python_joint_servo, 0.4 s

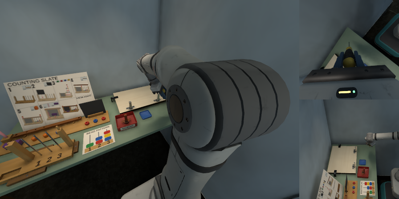R joints 10 -5 109 -32 75 -44, 419 -183 197, -3 -52 -85, -67 64 -37, 31. Torso joints 227. Base. Camera 3 113 515, 74 -34 -58, -42 -91 0
arm.servo_j([0.181, -0.087, 1.898, -0.566, 1.300, -0.763])
arm.gripper.move(0.031)
torso.move(0.227)
base.move(0.000, 0.000, 0.000)

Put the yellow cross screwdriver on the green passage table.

arm.servo_j([0.175, -0.096, 2.042, -0.692, 1.203, -1.169])
arm.gripper.move(0.000)
